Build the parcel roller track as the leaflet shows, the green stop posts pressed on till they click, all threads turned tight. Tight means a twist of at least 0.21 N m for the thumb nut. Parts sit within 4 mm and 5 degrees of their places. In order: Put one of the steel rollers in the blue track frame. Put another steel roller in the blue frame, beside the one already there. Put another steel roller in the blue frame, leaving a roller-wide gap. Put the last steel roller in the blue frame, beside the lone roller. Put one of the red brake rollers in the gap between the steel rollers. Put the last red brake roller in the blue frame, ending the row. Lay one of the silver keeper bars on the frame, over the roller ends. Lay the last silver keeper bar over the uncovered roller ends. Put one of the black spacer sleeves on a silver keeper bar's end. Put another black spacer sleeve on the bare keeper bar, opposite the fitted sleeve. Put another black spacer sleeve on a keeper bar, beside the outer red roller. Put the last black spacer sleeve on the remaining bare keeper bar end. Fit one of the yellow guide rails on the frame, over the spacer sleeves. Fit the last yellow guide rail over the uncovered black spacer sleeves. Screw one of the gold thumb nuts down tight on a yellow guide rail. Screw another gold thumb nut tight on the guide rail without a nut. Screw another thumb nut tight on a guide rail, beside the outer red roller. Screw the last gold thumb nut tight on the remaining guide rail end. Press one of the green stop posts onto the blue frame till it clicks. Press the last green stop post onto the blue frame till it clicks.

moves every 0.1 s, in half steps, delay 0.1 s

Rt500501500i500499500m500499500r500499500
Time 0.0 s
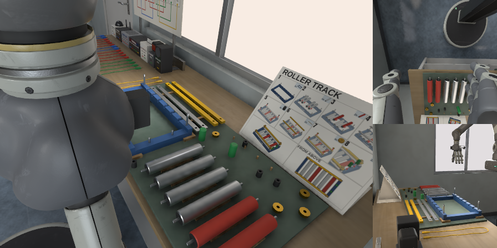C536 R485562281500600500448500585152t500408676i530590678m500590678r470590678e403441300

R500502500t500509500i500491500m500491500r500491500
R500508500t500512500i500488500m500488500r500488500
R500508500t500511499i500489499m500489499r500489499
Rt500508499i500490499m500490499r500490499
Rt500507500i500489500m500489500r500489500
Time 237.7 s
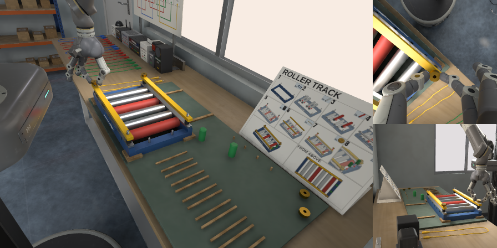C536 R416606461500600500407500537021t500476675i530595676m500520678r470602674e453473395

R500500500500602500500
R500500500500602500500
R500500500500602500500
R500500500500604500500
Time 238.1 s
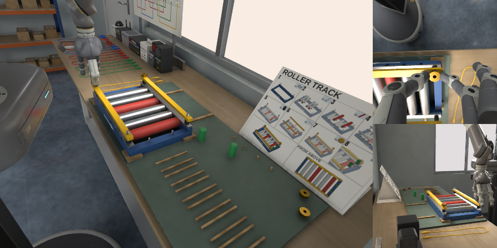C536 R416606461500600500461500592021t500476675i530595676m500521678r470602674e447470395

R500500500500602500500
R500498500500602500500e474490501
R500500500500602500500
R500500500500602500500
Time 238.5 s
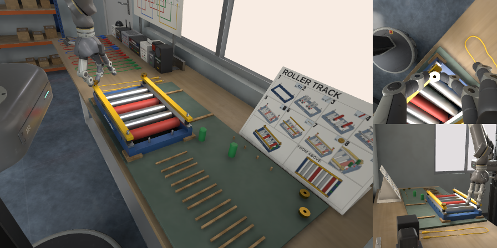C536 R416606461500600500538500592021t500476675i530595676m500521678r470602674e440467395

R500498500500602500500
R500500500500602500500
R500500500500602500500
R500498500500602500500
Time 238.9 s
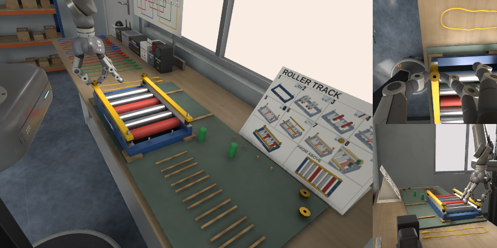C536 R416606461500600500593500537021t500476675i530595676m500520678r470602674e432465396

R502498499502602499500
R502500499502602499500
R502500499500602500500
R502498499500602500500e469496500
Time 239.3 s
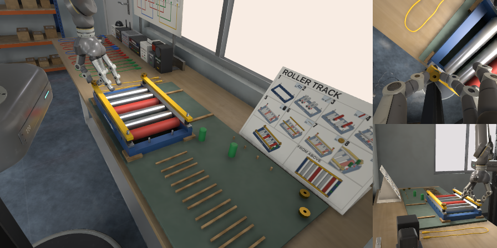C536 R416606461500600500592500460021t500476675i530595676m500520678r470602674e423463396

R502498499500574500500
R500498500500530500500
hold
R502500499502500499500
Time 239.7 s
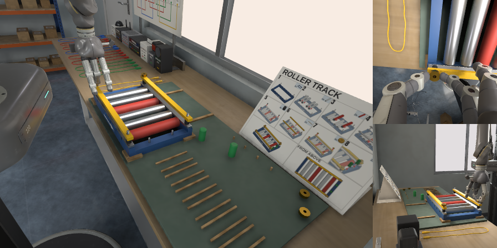C536 R416606461500600500559500419021t500476675i530595676m500521678r470602674e419463396

hold
hold
Rt500512496m500481493r500506497
Rt500506498m500491497r500503498
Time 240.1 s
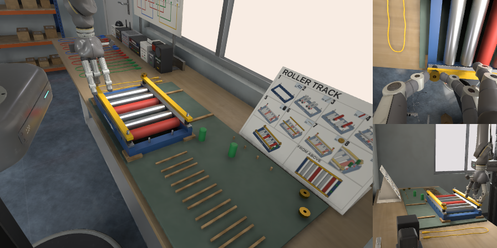C536 R416606461500600500558500419021t500476675i530595676m500520678r470602674e418463396

R500498500500498500500t500499500m500500501r500499500
R500498500498496501500t500498500m500502500r500496503
R500500500500494500500t500498500m500503500r500499501
R500502500500480500500t500497500m500503499
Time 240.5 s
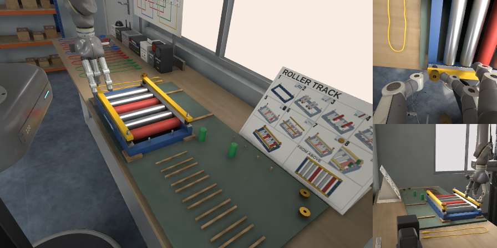C536 R416606461500600500559500420025t500474675i530595676m500522679r470602673e419463396

R499500498500458500500i500504498m500504500r500502499
R500500500500430500500t500499500i500514493m500503500r500509494
R499500498500406500500i500519489r500513491
R499500498500396500500t500499500i500518488r500509493
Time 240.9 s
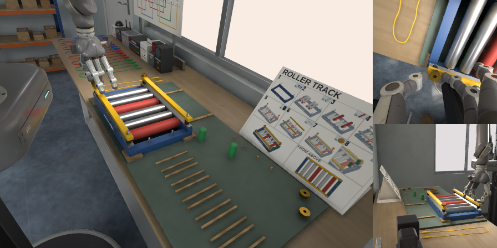C536 R416606461500600500582500443031t500472675i530600674m500526678r470605672e422463396

R500500500498394501500i500515489r500512491
R500500500498396501500i500511492r500511491
R500500500500396500500i500507494r500509492e544510499
R499500498500396500500i500503497
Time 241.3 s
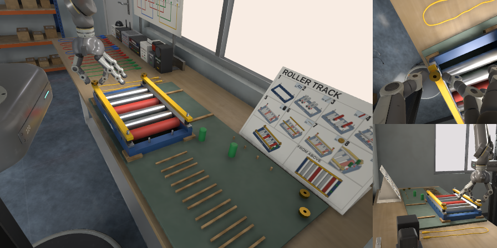C536 R416606461500600500598500520032t500471676i530621660m500527678r470620661e430464396

R500500500500396500500i500501499r500502498
R500500500498396501500i500503497r500503497
R500500500498396501500i500503497r500503497
R502500499500396500500i500505496r500505496
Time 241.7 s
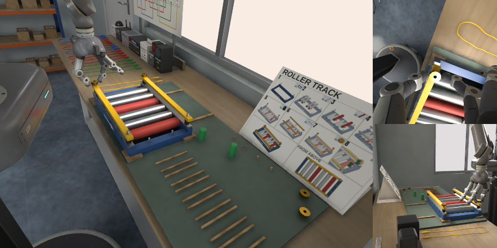C536 R416607461500600500553500585032t500471676i530621660m500527678r470620661e438467396

R500500497500396500500r500503497
R500500500500396500500i500505496
R501500502500396500500r500505496
R500500500500398500500r500505496
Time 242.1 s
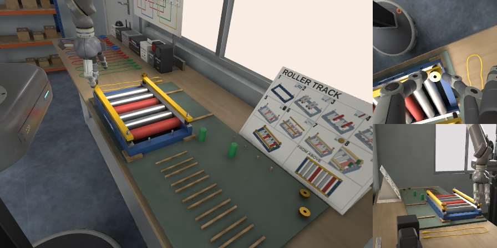C536 R416606461500600500474500597032t500471676i530623658m500527678r470619662e445470395

R500500500500400500500e531520500
R500500500499400498500r500503497
R502500499499400498500
R500500500500400500500
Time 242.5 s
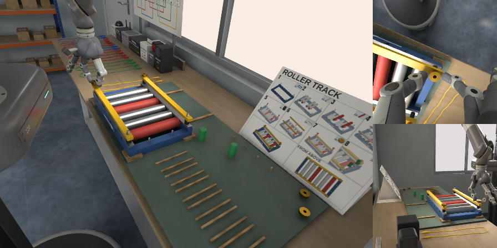C536 R416607461500600500419500558032t500471676i530625657m500527678r470624658e452473395

R499500498500400500500
R500500500500402500500e527520498
R500500500500404500500e533524498
R500500500500406500500
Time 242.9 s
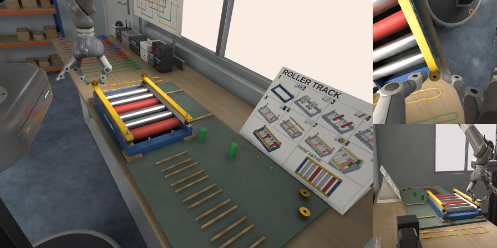C536 R416606461500600500403500475032t500471676i530625657m500527678r470625657e457477394

R500500500500406500500
R500500500500406500500
R500500500500406500500
R499500498500404500500e527528498
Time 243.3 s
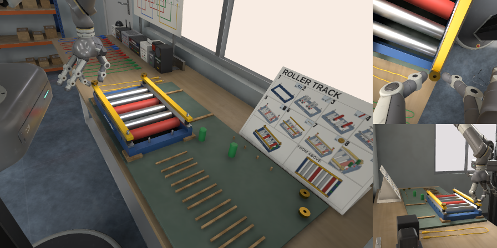C536 R416606461500600500445500416032t500471676i530625657m500527678r470625657e461480394

R499500498500404500500e540542498
R503500500500410500500e530532498
R501500502500444500500
R497500500500480500500
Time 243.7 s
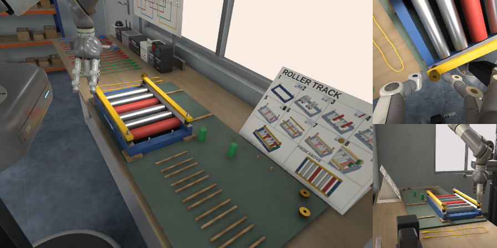C536 R416606461500600500515500401032t500471676i530625657m500527678r470625657e468487394

hold
hold
R502500499500502500500t500503500m500496500
R500500500500504500500t500504500m500495500
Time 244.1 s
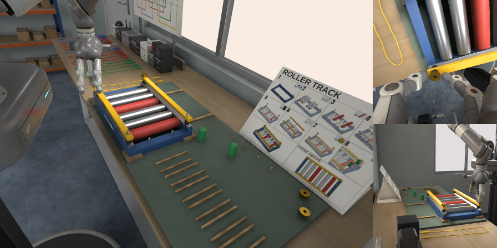C536 R416607461500600500524500403032t500471676i530625657m500527678r470625657e468487394

Rt500504500m500495500
R500500500500506500500t500504500m500495500
R500500500502522499500t500504501m500499500
R500500500502542499500t500501500
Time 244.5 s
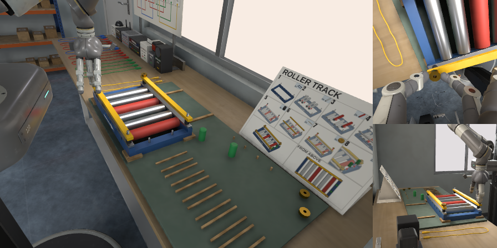C536 R416607461500600500521500402024t500475676i530625657m500522678r470625657e468487394

R499500498500566500500t500504499i500498502m500491497r500498502e469468503
R500500500500586500500t500509496i500494505m500482493r500493506e453454503
R500498500500596500500t500514495i500493506m500477491r500493506
R502496499500598500500t500513495i500493506r500492506
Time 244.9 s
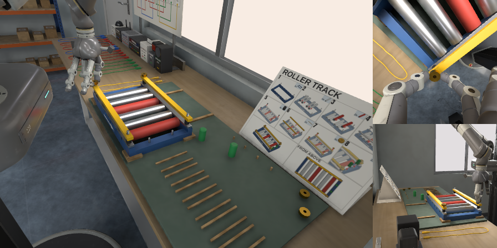C536 R416607461500600500473500404022t500476676i530623659m500521678r470622659e462481394

R503496500500598500500t500514495i500492506m500478491r500492506
R500496500500598500500i500492506r500492506
R502496499500598500500i500492506r500492505
R502496499500596500500i500492505r500492505
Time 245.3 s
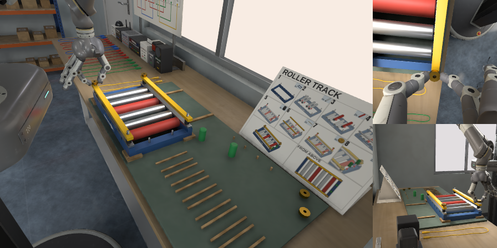C536 R416607461500600500414500449020t500476676i530613667m500520678r470613667e457477395

R502496499500596500500i500495503r500492505
R502496499500598500500r500492505e486486499
R500496497500598500500i500496502r500493504
R500496497500600500500
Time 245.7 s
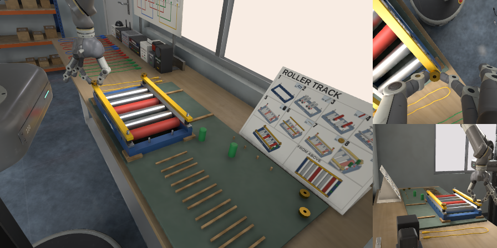C536 R416607461500600500402500522020t500477676i530606671m500520678r470603673e453475395

R500496497500602500500i500495503
R500496497500602500500i500495502r500498501
R500496497500602500500
R499496498500602500500
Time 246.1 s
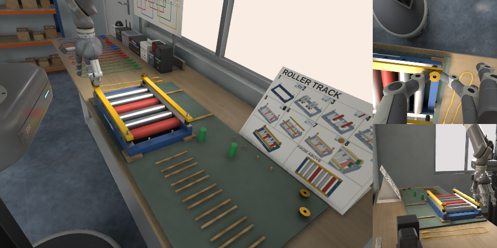C536 R416607461500600500447500585020t500477676i530601674m500520678r470599675e448471395

R499496498500602500500i500496502r500499500
R499496498500602500500e473486499
R499496498500602500500
R499496498500602500500r500498501
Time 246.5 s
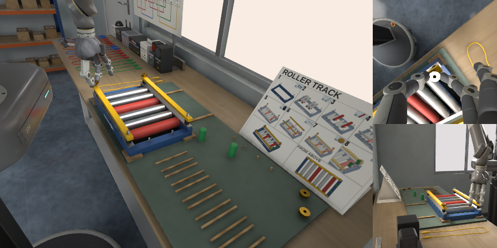C536 R416607461500600500523500597020t500477676i530596676m500520678r470597676e441468396

R499496498500602500500
R499496498500602500500
R499496498500602500500
R499496498502602499500
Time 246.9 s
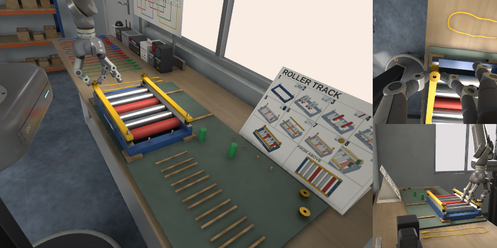C536 R416607461500600500585500552020t500477676i530595677m500520678r470595676e433465396

R497496500502600499500e467492499
R498496501500600500500
R500496500500602500500
R500496500500602500500
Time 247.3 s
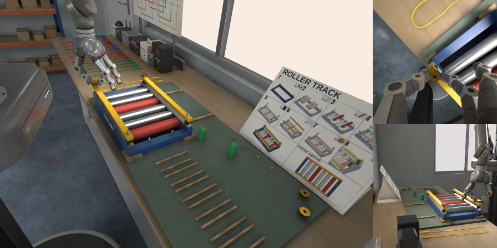C536 R416607461500600500599500486020t500477675i530595677m500520678r470595677e426464396

R500496500500602500500
R500496500500602500500
R500496500502578499500
R500496500502536499500
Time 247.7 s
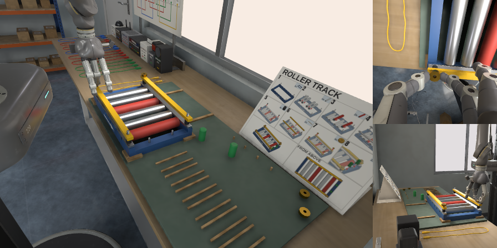C536 R416607461500600500559500419020t500477676i530595677m500520678r470595677e417463396

hold
hold
hold
hold
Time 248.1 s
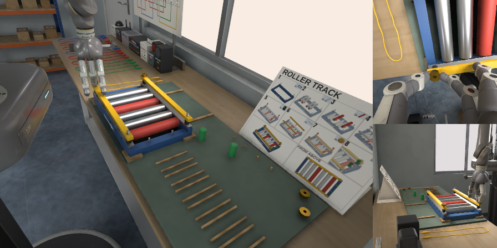C536 R416607461500600500536500407020t500477676i530595677m500520678r470595677e415463396

R500496500500498500500t500507497m500489496
Rt500499500m500499500
R500496500500498500500t500498500m500501500
R500496500500494500500t500497500m500502500
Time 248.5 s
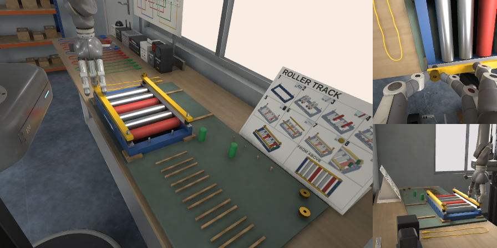C536 R416607461500600500537500407022t500476676i530595677m500521678r470595677e415463396

R502498499500478500500t500496500m500503499
R502502499500458500500m500503499
R500502497500432500500
R499502498500408500500i500515492m500502500r500515492e543504501
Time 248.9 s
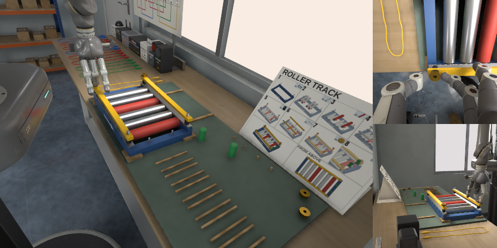C536 R416607461500600500553500415029t500472676i530595677m500525678r470595677e416463396

R500500500500400500500t500499500i500520488r500522487
R502500499498398501500i500521487r500522486
R499500498498398501500i500516489r500514490
R500500500500398500500i500510492r500509493
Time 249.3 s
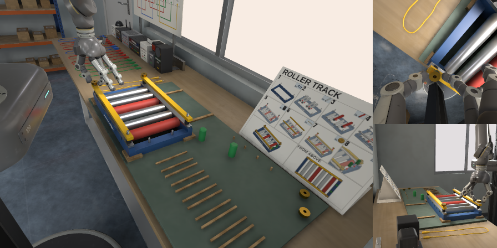C536 R416607461500600500593500464032t500471676i530610668m500526678r470611668e425464396

R500500500500398500500i500505495r500505495
R502500499500400500500i500504496r500503497
R502500499500400500500i500503497r500503497
R499500498498398501500i500503497
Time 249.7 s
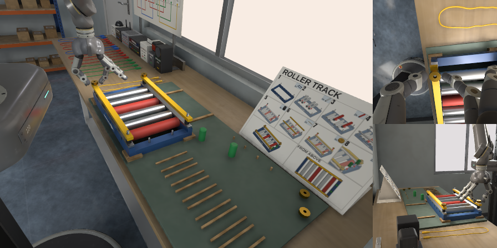C536 R416607461501600500586499550032t500471676i530619662m500526678r470621661e433465396

R500500500498398501500
R500500500500400500500i500503497r500505496e540514498
R500500500500398500500i500507494
R502500499500398500500r500503497
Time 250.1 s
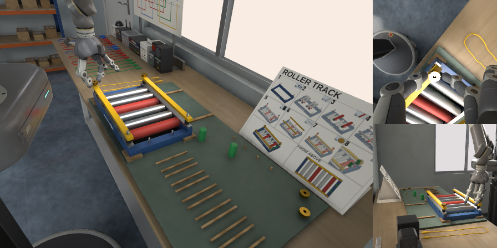C536 R416607461500600500525500597032t500471676i530618663m500526678r470622659e441468396

R500498500500398500500i500508493
R499500498500398500500i500503497
R500500500500400500500
R500500500499400498500
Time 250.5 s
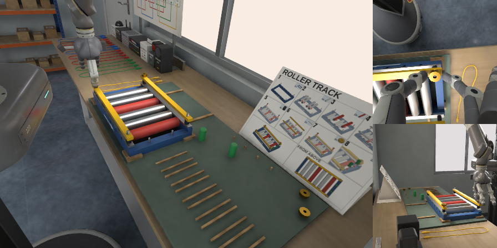C536 R416607461500600501448500585032t500471676i530625657m500526678r470625657e448471395

R500500500500398500500
R500500500500398500500
R502500499500402500500
R500500500500404500500
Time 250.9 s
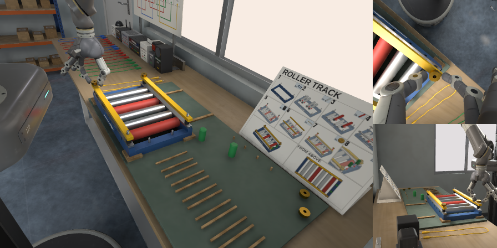C536 R416607461500600500403500523032t500471676i530625657m500526678r470625657e453474395

R500500500500402500500e523518499
R500500500499402498500
R500500500500404500500
R500500500500404500500
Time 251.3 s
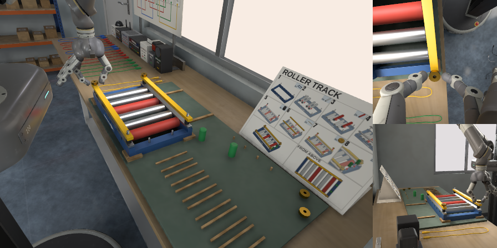C536 R416607461500600500409500458032t500471676i530625657m500526678r470625657e458478395

R499500498500404500500
R500500500500404500500e517514499
R500500500500404500500e534532497
R500500500500406500500e549548495
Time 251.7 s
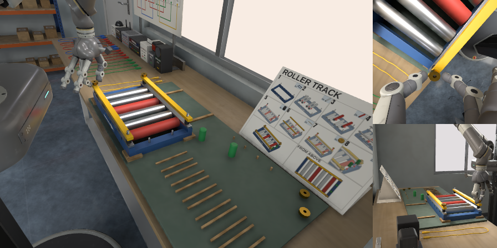C536 R416607461500600500471500404032t500471676i530625657m500526678r470625656e461481394

R500500500500426500500e534536497
R500500500500464500500
hold
hold
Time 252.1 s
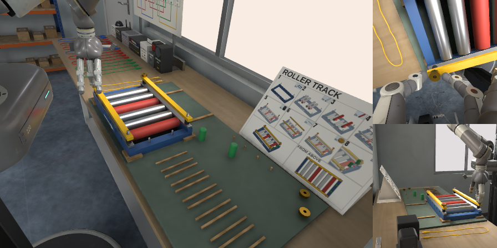C536 R416607461500600500524500403032t500471676i530625657m500526678r470625656e468488394

hold
Rt500505500m500496500
R499500498500502500500
R500500500500504500500m500496500
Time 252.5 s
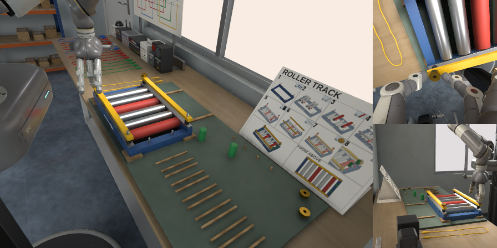C536 R416607461500600500523500403031t500472676i530625657m500526678r470625656e468488394

R500500500500508500500t500505500m500495500
R500500500500522500500t500502499m500496499r500499501
R502500499500540500500t500507498i500495505m500488496r500495505
R500500497500566500500t500512495i500493506m500480492r500493506e469466503
